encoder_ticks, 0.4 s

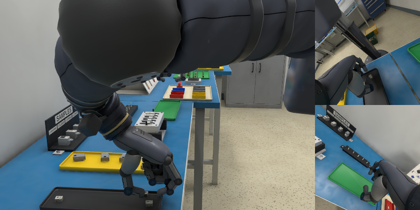R joints 112 67 -123 107 78 -41 27, 553 -306 110, 0 0 -100, 94 33 0, 22, tips 17 21 107, 17 72 108, 6 44 74, -10 41 66, -21 39 60. L joints 88 67 -111 114 116 -81 -112, 322 281 19, 0 0 -100, 88 48 0, 10, tips 17 -29 107, 17 -65 108, 7 -44 74, -10 -40 66, -21 -39 60. Torso joints 687. Base. Camera 73 739 331, 44 -86 -26, -89 -45 -1
3319,2809,651,3270,2933,1583,2358,22,17,21,107,17,72,108,6,44,74,-10,41,66,-21,39,60,3055,2813,780,3345,3369,1128,771,10,17,-29,107,17,-65,108,7,-44,74,-10,-40,66,-21,-39,60,687,0,0,2048

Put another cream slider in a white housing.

3318,2809,650,3269,2932,1584,2358,22,16,22,106,17,72,108,6,44,74,-10,40,66,-21,39,59,3058,2809,766,3340,3367,1137,766,11,17,-29,107,18,-66,108,7,-44,74,-10,-40,66,-21,-39,60,688,0,0,2048
